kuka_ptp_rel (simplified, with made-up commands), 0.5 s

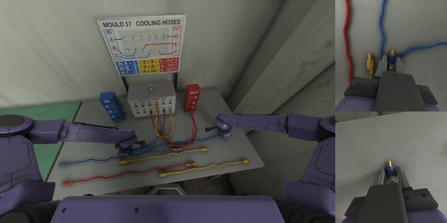R joints 105 54 40 108 45 79 -64, 459 -367 867, 9 -38 -92, -97 -22 0, 34. L joints 96 50 48 126 36 98 -37, 346 264 872, 0 40 -92, 100 0 0, 24. Torso joints 829. Base. Head 0 52. Camera 124 0 1538, 62 0 -79, 0 -100 0

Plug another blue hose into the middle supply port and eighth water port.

R: PTP_REL {A1 0.90, A2 0.17, A3 -0.07, A4 0.69, A5 0.10, A6 0.74, A7 -0.31}
R: GRIP(0.4)
L: PTP_REL {A1 0.50, A2 0.29, A3 0.15, A4 0.25, A5 0.48, A6 0.19, A7 -0.46}
L: GRIP(0.3)
